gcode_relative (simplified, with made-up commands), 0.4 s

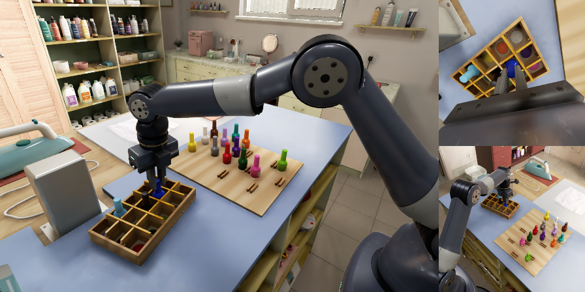R 636 211 85, 7 0 -100, -8 -100 0, 15. Base. Camera 205 499 492, 53 -68 -51, -78 -63 2

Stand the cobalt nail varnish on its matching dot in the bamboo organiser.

G91 G1 X0.0 Y0.5 Z-7.6 A0.0 B0.0 C0.0 S31.6
